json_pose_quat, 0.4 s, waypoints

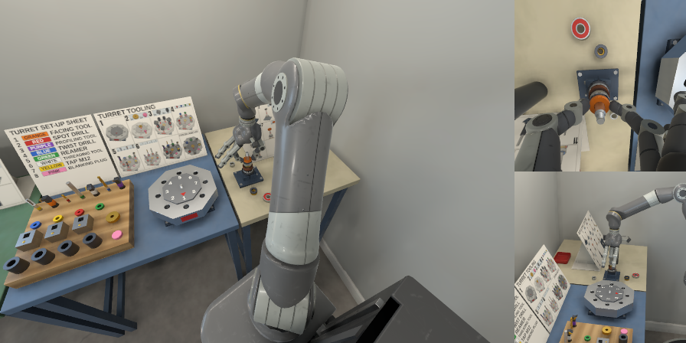R 554 -255 982, 1 4 -100, 34 94 4, 32, tips 0 -30 176, 30 122 159, 0 25 178, -30 122 159. Base. Head -37 46. Camera 4 108 1584, 55 -42 -72, -61 -80 0
{"arm": {"position": [0.554, -0.255, 0.982], "rotation": [0.003, 0.174, 0.985, 0.019], "gripper": 0.032, "thumb": [0.000, -0.030, 0.176], "index": [0.030, 0.122, 0.159], "middle": [0.000, 0.025, 0.178], "ring": [-0.030, 0.122, 0.159]}, "base": [0.000, 0.000, 0.000], "head": [-0.650, 0.811]}

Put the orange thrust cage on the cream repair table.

{"arm": {"position": [0.553, -0.255, 0.986], "gripper": 0.016, "thumb": [0.000, -0.021, 0.173], "index": [0.030, 0.109, 0.169], "middle": [0.000, 0.012, 0.174], "ring": [-0.030, 0.109, 0.169]}}
